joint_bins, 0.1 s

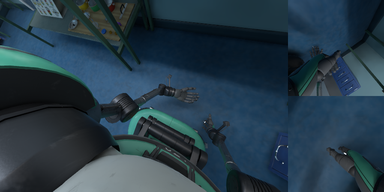R joints 25 8 -10 26 94 -16 14, 318 -196 79, 25 77 -59, 17 -63 -75, 43, tips 74 79 92, 31 133 107, 6 141 114, -21 135 108, -47 113 94. L joints 32 -1 -18 37 108 -62 37, 427 -64 307, 18 -88 45, -11 43 90, 0, tips 64 -91 85, 22 -59 116, 5 -60 123, -12 -59 119, -30 -52 101. Torso joints 10. Base. Head 31 54. Camera 258 38 958, 3 30 -95, 44 -86 -26

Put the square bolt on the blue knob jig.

128 128 128 128 128 128 128 255 107 102 129 126 127 128 128 125 127 130 125 128 131 131 126 128 128 128 128 128 128 128 0 128 128 128 128 128 128 128 128 128 128 128 128 128 128 128 128 128 128 128 128 128
